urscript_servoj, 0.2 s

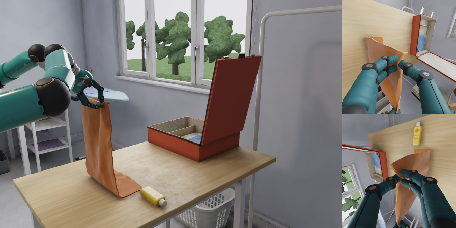R joints 101 47 -59 94 -113 92 64, 580 -84 403, 62 0 -78, -78 -3 -62, 0, tips 0 -4 146, 12 10 145, -12 11 145. L joints 97 48 -54 95 -116 94 61, 584 110 405, 63 0 -77, 77 -4 63, 0, tips 0 6 146, 12 -9 146, -12 -10 146. Torso joints 487. Base. Camera 97 -1058 624, 63 74 -25, 76 -65 -1
servoj([1.7641, 0.8173, -1.0327, 1.6410, -1.9741, 1.6055, 1.1222]) # right
rq_move(255) # right
set_thumb([0.000, -0.004, 0.146]) # right
set_index([0.012, 0.010, 0.145]) # right
set_middle([-0.012, 0.011, 0.145]) # right
servoj([1.6865, 0.8433, -0.9343, 1.6637, -2.0273, 1.6484, 1.0575]) # left
rq_move(255) # left
set_thumb([0.000, 0.006, 0.146]) # left
set_index([0.012, -0.009, 0.146]) # left
set_middle([-0.012, -0.010, 0.146]) # left
set_torso([0.487])
set_base([0.000, 0.000, 0.0000])

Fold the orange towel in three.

servoj([1.7448, 0.8274, -1.0282, 1.6917, -1.9501, 1.6278, 1.1565]) # right
set_thumb([0.000, 0.023, 0.127]) # right
set_index([0.012, -0.010, 0.136]) # right
set_middle([-0.012, -0.009, 0.136]) # right
servoj([1.6683, 0.8512, -0.9294, 1.7090, -1.9978, 1.6752, 1.0890]) # left
set_thumb([0.000, -0.023, 0.127]) # left
set_index([0.012, 0.013, 0.135]) # left
set_middle([-0.012, 0.011, 0.136]) # left
set_base([0.000, 0.000, 0.0001])
